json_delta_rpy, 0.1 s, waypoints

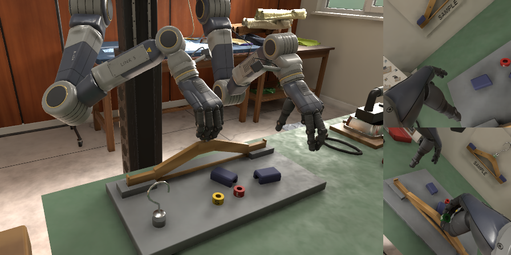R 456 -40 134, -1 3 -100, 97 26 0, 16, tips 15 31 124, 22 62 125, 4 63 125, -12 56 122, -27 57 109. L 568 160 127, 0 0 -100, -100 0 0, 96, tips 15 12 123, 23 -106 124, 6 -106 125, -10 -40 67, -21 -39 60. Base. Camera 1013 -424 455, -78 47 -42, 51 86 3

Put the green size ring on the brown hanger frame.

{"right": {"position": {"x": -0.5, "y": 0.0, "z": -9.1}, "rotation": {"roll": -0.4, "pitch": -0.3, "yaw": -0.5}, "grip": 0.02, "thumb": {"thumb_x": 2.0, "thumb_y": 19.4, "thumb_z": -6.8}, "index": {"index_x": -1.3, "index_y": -12.4, "index_z": -4.7}, "middle": {"middle_x": 0.5, "middle_y": -7.2, "middle_z": -2.9}, "ring": {"ring_x": 0.0, "ring_y": 0.7, "ring_z": 0.0}, "little": {"little_x": 0.1, "little_y": 0.0, "little_z": 0.0}}, "left": {"position": {"x": -0.3, "y": -0.6, "z": 0.3}, "rotation": {"roll": 0.0, "pitch": -0.1, "yaw": 0.0}, "thumb": {"thumb_x": 0.0, "thumb_y": -0.3, "thumb_z": 0.1}, "index": {"index_x": -0.6, "index_y": -0.1, "index_z": 0.0}, "middle": {"middle_x": -0.4, "middle_y": 0.0, "middle_z": 0.0}, "ring": {"ring_x": -0.1, "ring_y": 0.7, "ring_z": -0.2}, "little": {"little_x": 0.3, "little_y": 0.0, "little_z": 0.0}}, "base": {"forward": -0.3, "left": 0.0, "turn_left": 0.0}}
